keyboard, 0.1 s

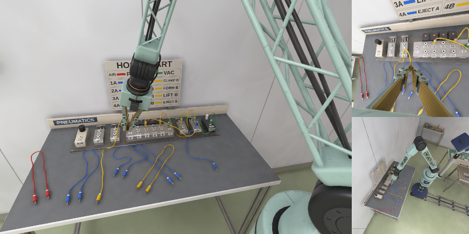R -201 547 715, -29 94 19, 95 26 14, 12. Base. Camera 721, 3 56 83, 100 -5 0

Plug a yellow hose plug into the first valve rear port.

> d2 r2 w20 i4 x12
